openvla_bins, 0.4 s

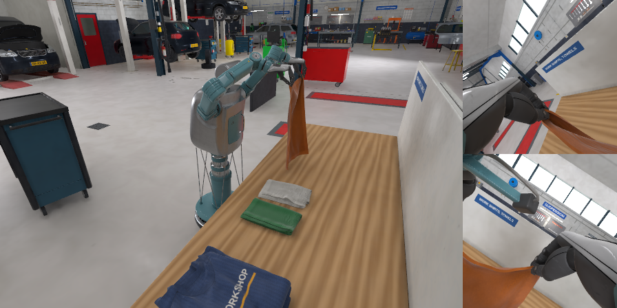R 311 -369 1350, 55 76 34, 75 -28 -60, 0, tips 14 40 124, 21 48 125, 3 47 125. L 419 -462 1525, 43 74 51, -86 52 -3, 0, tips 16 -42 125, 22 -50 125, 8 -50 125. Base. Camera 1623, -3 -89 -45

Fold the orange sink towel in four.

128 128 128 128 128 128 0 128 128 128 128 128 128 128 128 128 128 128 128 128 128 128 0 128 128 128 128 128 128 128 128 128 126 125 128
